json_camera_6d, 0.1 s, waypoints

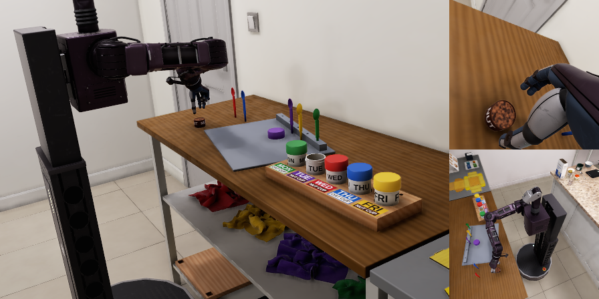R -103 -161 1878, 9 94 34, 30 -35 89, 67, tips 13 -1 104, 20 79 105, 6 79 105, -8 34 55, -17 33 50. Base. Camera 549, -9 -94 -34
{"arm": {"position": [-0.103, -0.161, 1.878], "rotation": [-0.949, -0.021, 0.316, 0.303, -0.347, 0.888], "gripper": 0.067, "thumb": [0.013, -0.001, 0.104], "index": [0.020, 0.079, 0.105], "middle": [0.006, 0.079, 0.105], "ring": [-0.008, 0.034, 0.055], "little": [-0.017, 0.033, 0.050]}, "base": [0.000, 0.000, 0.000]}

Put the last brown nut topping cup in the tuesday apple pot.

{"arm": {"position": [-0.102, -0.145, 1.886], "rotation": [-0.948, -0.022, 0.318, 0.305, -0.353, 0.885], "gripper": 0.067, "thumb": [0.013, 0.000, 0.104], "index": [0.020, 0.079, 0.105], "middle": [0.005, 0.080, 0.105], "ring": [-0.008, 0.034, 0.055], "little": [-0.018, 0.033, 0.049]}, "base": [0.000, -0.001, 0.000]}
